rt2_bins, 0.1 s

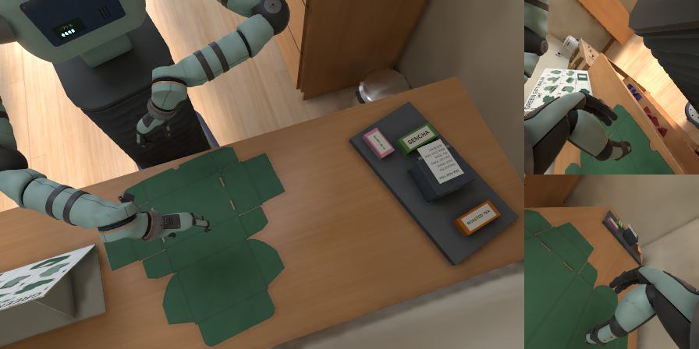R 598 -36 156, 14 -1 -99, 28 96 3, 70, tips 13 -2 104, 18 81 105, 3 81 105. L 328 4 160, 10 3 -99, 8 100 4, 37, tips 13 -15 104, 18 -64 105, 4 -64 105. Base. Camera 839 62 983, -31 15 -94, 51 86 -3

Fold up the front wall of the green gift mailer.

0 128 128 128 128 128 128 33 128 128 128 128 128 128 128 128 128 128 128 128 128 128 128 138 128 128 128 128 128 128 128 128 128 127 125 129
